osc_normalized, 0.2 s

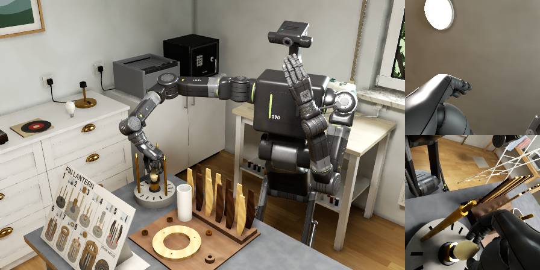R 362 -485 976, 8 -5 -100, -16 98 -6, 24, tips 5 28 122, 23 68 125, 6 64 124, -10 43 56, -22 41 51. L 221 38 1453, -58 -62 53, -65 -4 -76, 96, tips 15 12 123, 21 -106 124, 4 -106 125, -13 -107 122, -28 -104 102. Base. Camera 1668 296 1885, -83 -35 -44, -39 92 0

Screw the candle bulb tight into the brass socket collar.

[0.000, 0.000, 0.000, 0.000, 0.000, 0.000, 0.10, 0.047, -0.048, 0.011, 0.006, 0.012, 0.007, 0.000, 0.055, 0.008, 0.001, -0.011, 0.027, 0.002, -0.007, 0.020, 0.000, 0.000, 0.000, 0.000, 0.000, 0.000, -1.00, 0.000, 0.000, 0.000, 0.000, 0.000, 0.000, 0.000, 0.000, 0.000, 0.000, 0.000, 0.000, 0.000, 0.000, 0.000, 0.000, 0.000, 0.000]
